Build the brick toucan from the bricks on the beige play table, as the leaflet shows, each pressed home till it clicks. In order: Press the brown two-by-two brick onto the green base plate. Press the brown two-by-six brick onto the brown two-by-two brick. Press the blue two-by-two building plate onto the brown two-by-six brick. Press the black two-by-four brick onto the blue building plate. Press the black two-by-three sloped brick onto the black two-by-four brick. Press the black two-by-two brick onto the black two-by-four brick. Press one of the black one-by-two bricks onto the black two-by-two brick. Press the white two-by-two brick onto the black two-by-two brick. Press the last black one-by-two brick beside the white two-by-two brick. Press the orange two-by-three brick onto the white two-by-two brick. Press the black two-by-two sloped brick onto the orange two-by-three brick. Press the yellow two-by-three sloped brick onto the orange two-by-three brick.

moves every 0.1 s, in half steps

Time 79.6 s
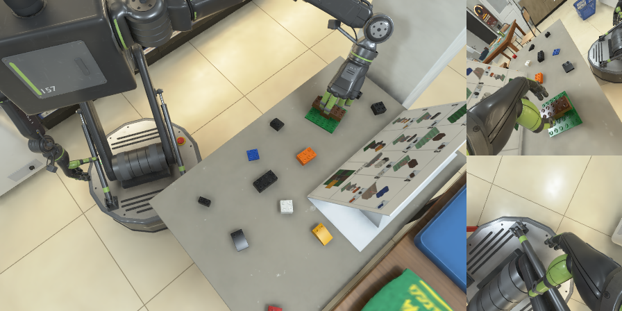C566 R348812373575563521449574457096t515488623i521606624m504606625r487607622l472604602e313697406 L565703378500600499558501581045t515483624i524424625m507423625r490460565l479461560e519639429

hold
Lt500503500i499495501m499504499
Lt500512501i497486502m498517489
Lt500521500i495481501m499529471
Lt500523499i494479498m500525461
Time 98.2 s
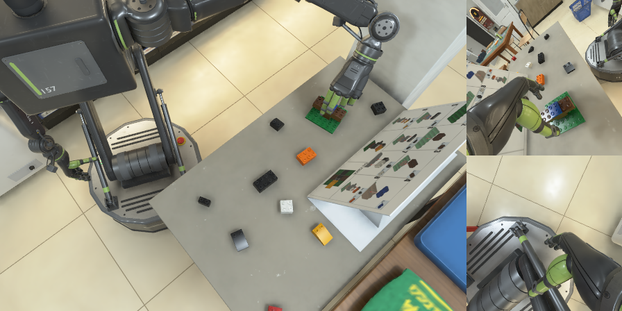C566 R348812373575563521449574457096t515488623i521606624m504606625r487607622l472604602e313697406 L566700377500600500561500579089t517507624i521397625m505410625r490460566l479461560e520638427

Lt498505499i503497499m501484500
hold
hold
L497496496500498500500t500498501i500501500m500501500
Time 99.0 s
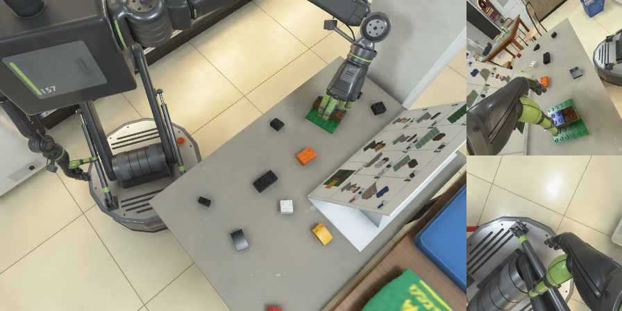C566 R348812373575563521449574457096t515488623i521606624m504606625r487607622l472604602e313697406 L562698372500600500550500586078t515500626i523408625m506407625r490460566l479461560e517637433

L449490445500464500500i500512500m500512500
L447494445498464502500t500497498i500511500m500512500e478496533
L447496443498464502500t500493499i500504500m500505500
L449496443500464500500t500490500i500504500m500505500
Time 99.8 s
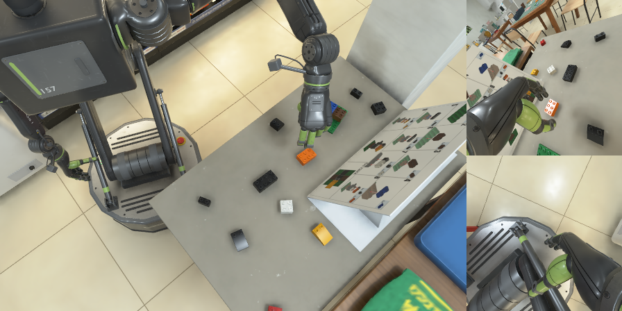C566 R348812373575563521449574457096t515488623i521606624m504606625r487607622l472604602e313697406 L539697349500600501498499600048t515488625i523424625m506424625r490460566l479461559e512630439

L447500443498464500500t500499500i500499500e510486481
L447502443498464502500t500494499i500503499m500503499r500500499l500500499e515496478
L447506445500462502500t500499500i501500500m500500499r500500501l499500500e522508467
L449512445502462500500t500499500i500499500m500499500r500500501e529522459
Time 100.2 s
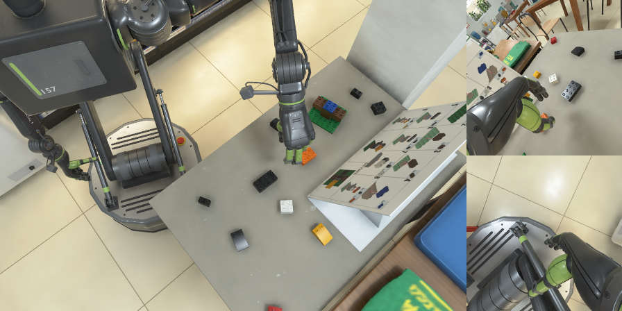C566 R348812373575563521449574457096t515488623i521606624m504606625r487607622l472604602e313697406 L529698338500600500475500597043t515483624i523425625m506425625r490460565l479461559e516629433

L453516446500464500500l500500501
L454522448500464500500
L463528459500466500500
L474532468498472500500
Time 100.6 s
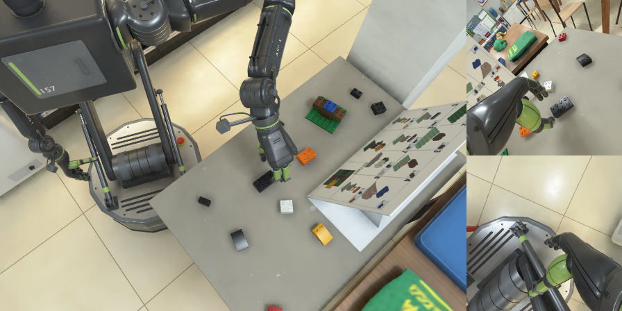C566 R348812373575563521449574457096t515488623i521606624m504606625r487607622l472604602e313697406 L518703326500600500447500585046t515484624i523423625m506423625r490460567l479461560e523636419

L484532482500482500500
L493528493500488500500
L498518498
L498506498
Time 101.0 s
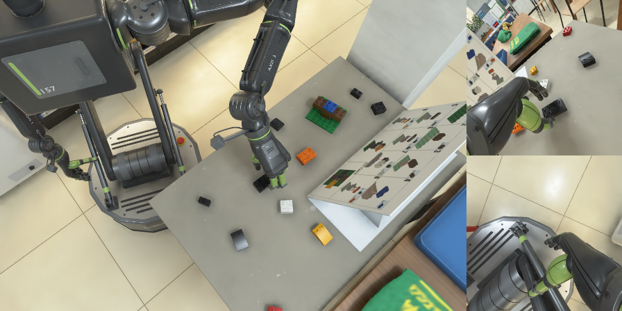C566 R348812373575563521449574457096t515488623i521606624m504606625r487607622l472604602e313697406 L516709324500600500439500579046t515484624i523423625m506423625r490460567l479461560e525639414

hold
hold
L502508498
L504520499500502500500
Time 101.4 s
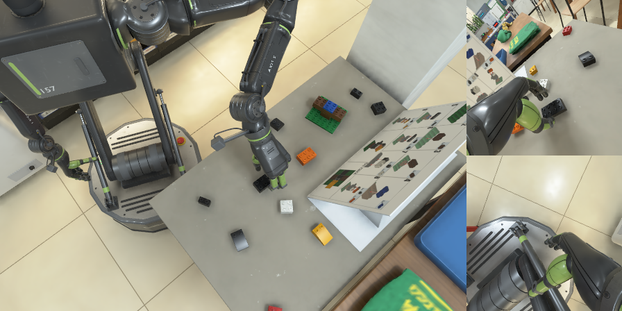C566 R348812373575563521449574457096t515488623i521606624m504606625r487607622l472604602e313697406 L516710324500600500439500579046t515484624i523423625m506423625r490460567l479461560e525639413

L502530498
L500532498t500495500i500504500m500505500
L498526498
L498516498t500495500i500504500m500505500
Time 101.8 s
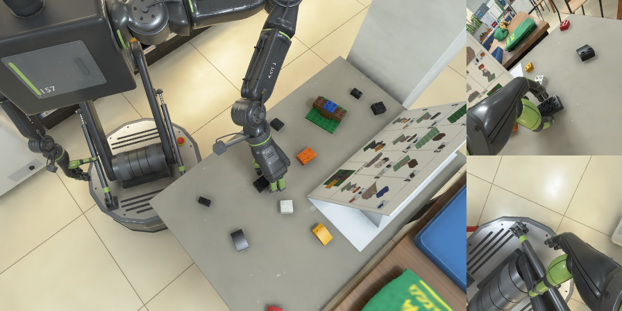C566 R348812373575563521449574457096t515488623i521606624m504606625r487607622l472604602e313697406 L517717324500600499439500579038t515480624i523427625m506428625r490460567l479461560e526640412

L498508498t500496500i500504500m500505500
Lt500496500i500504500m500505500
Lt500496500i500504500m500505500
Lt500495500i500504500m500505500
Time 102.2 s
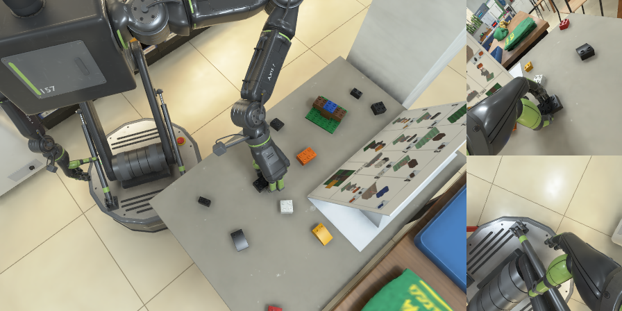C566 R348812373575563521449574457096t515488623i521606624m504606625r487607622l472604602e313697406 L517717324500600499439500579030t515476625i523431625m506432626r490460567l479461560e526640411

Lt500501500i500504501m501500500
Lt500496499i500501500m500502499r500500499
Lt501487497i500504499m500506498r500500498l500500498
L500498498t502478494i499507497m499510496r500500497l501500497
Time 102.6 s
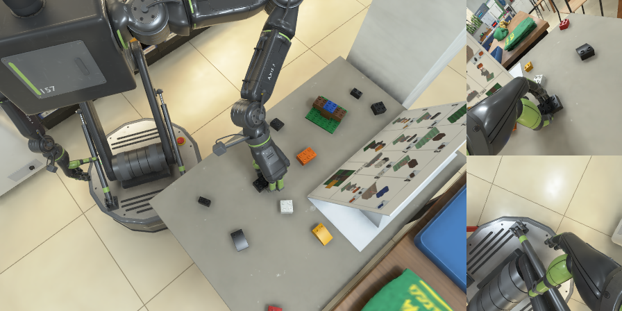C566 R348812373575563521449574457096t515488623i521606624m504606625r487607622l472604602e313697406 L517717324500600499439500579027t515475624i524433625m506433626r490460565l479461559e526640411

L500490498t502477493i499509497m499511496r500500497
L498478498i499510497m499512496r500500497l501499497
L498464500r500500497
L500456498t501479494r500500497l500500498
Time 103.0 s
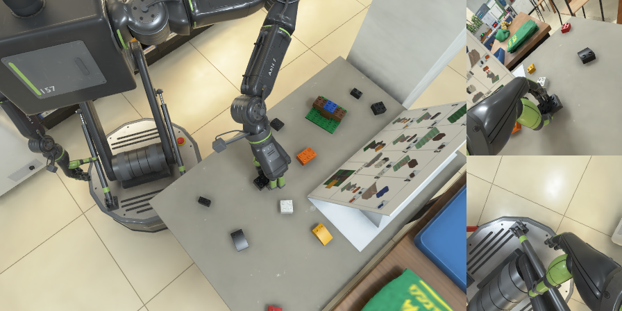C566 R348812373575563521449574457096t515488623i521606624m504606625r487607622l472604602e313697406 L517712324500600499439500579026t516474624i524433625m506433626r490460561l479460555e525639413

L498470498r500500497l500500498
hold
Lr500499497l500499498
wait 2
Lr499499499l500499498
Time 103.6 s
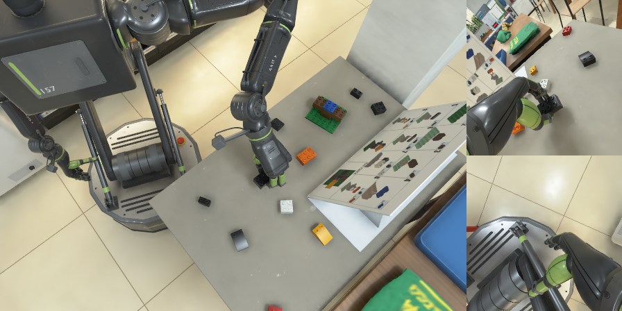C566 R348812373575563521449574457096t515488623i521606624m504606625r487607622l472604602e313697406 L517710324500600499439500579026t515474624i524433625m506433626r491459557l479459552e525638414

L502486500
L505462505500498500500
L518446520500494500500r500498499
L535442541500492498500
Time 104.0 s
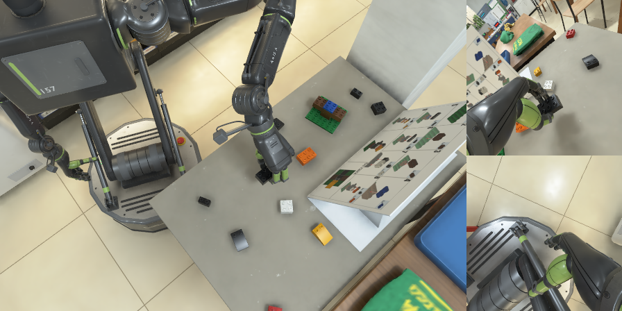C566 R348812373575563521449574457096t515488623i521606624m504606625r487607622l472604602e313697406 L519703326500600499438500578026t515474624i524433625m506433626r490458556l478458551e524636418

L549448555500492498500
L559462562500492500500e462474578
L562478566500492500500
L564486569500492500500
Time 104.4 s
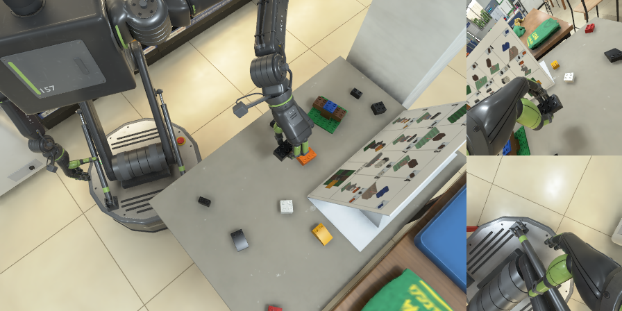C566 R348812373575563521449574457096t515488623i521606624m504606625r487607622l472604602e313697405 L531694340501600499433501574026t515474624i524433625m506433626r490457556l478458551e516630434

L566492569502492500500
L566496569500492498500
L564498569500492498500
L564500571500492498500
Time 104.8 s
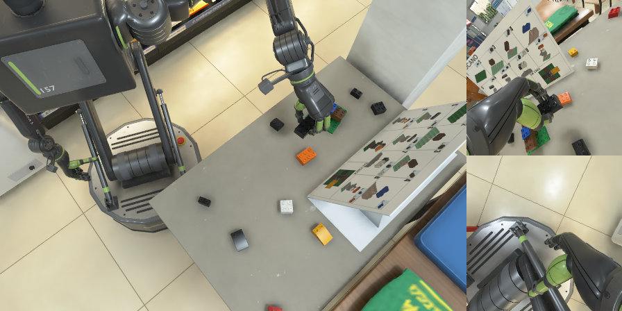C566 R348812373575563521449574457096t515488623i521606624m504606625r487607622l472604602e313697405 L546693356501600499429501570026t515474624i524433625m506433626r490457556l478458551e507624444

L566500571500492498500e468490530
L566502569500492498500
L560504564500492498500
L551506555502494498500
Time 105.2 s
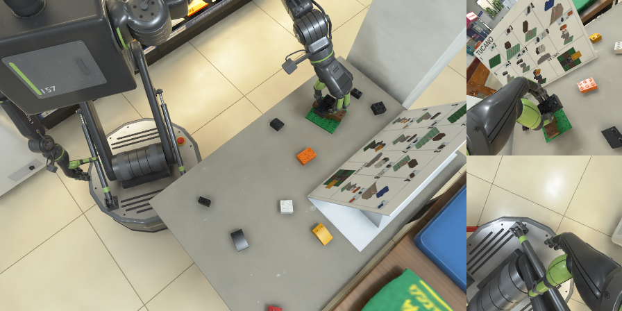C566 R348812373575563521449574457096t515488623i521606624m504606625r487607622l472604602e313697406 L560694371502600499425502566026t515474624i524433625m506433626r490457556l478458551e502622448

L537512541502496498500
L523516523
L511516509500498500500
hold
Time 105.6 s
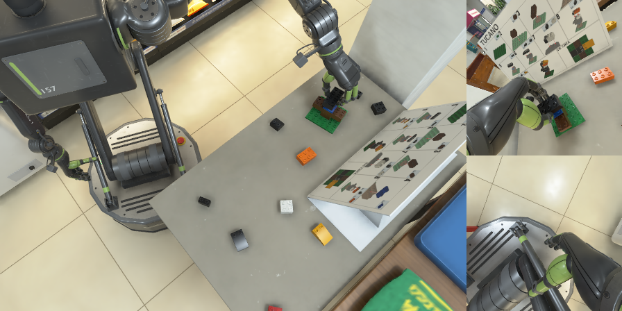C566 R348812373575563521449574457096t515488623i521606624m504606625r487607622l472604602e313697406 L566698378502600500423502564026t515474624i524433625m506433626r490457556l478458551e502622449

L498500498
hold
hold
L496504498502500498500
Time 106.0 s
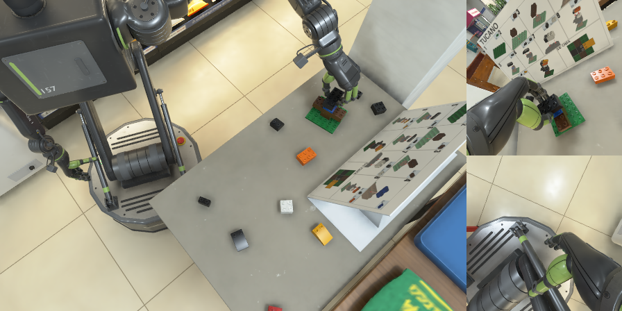C566 R348812373575563521449574457096t515488623i521606624m504606625r487607622l472604602e313697406 L566698378503600500423502564026t515474624i524433625m506433626r490457556l478458551e502622449

L494512497502502496500
L497516496
L499516496
L498516498
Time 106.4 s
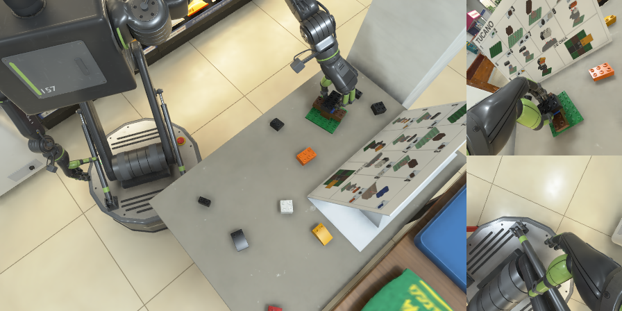C566 R348812373575563521449574457096t515488623i521606624m504606625r487607622l472604602e313697406 L566702378504600501424502565026t515474624i524433625m506433626r490457556l478458551e503623448

L500512498
L504508499
L506502497
L501500496
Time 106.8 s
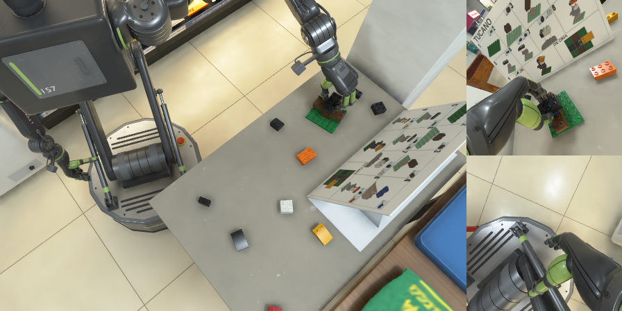C566 R348812373575563521449574457096t515488623i521606624m504606625r487607622l472604602e313697406 L567704378504600501424502565026t515474624i524433625m506433626r490457556l478458551e504623447

L492502499
L492508499
L496516499
hold
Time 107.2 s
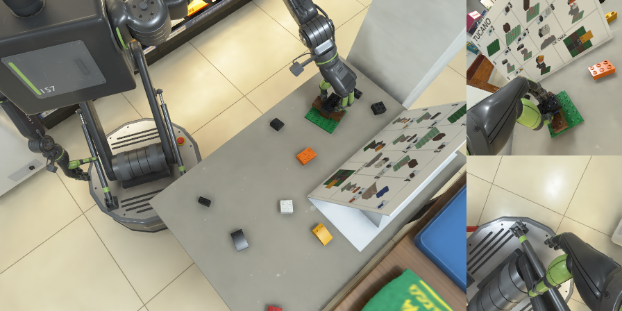C566 R348812373575563521449574457096t515488623i521606624m504606625r487607622l472604602e313697406 L566705378504600500424503565026t515474624i524433625m506433626r490457556l478458551e504624447

hold
L496510499502500502500
hold
hold
L498504498t501484496i499508498m500509497
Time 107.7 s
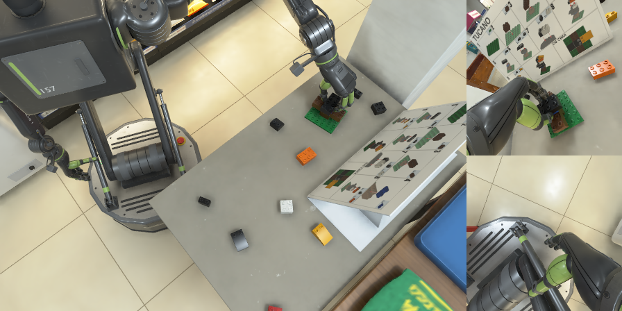C566 R348812373575563521449574457096t515488623i521606624m504606625r487607622l472604602e313697406 L566705378504600500424503565026t515474624i524433625m506433626r490457556l478458551e504624447

L498500498t500495499i500503499m500503499
L498500498t500501500i500499500m500499500
Lt500503500i500497500m500497500
Lt500504500i500495500m500495500
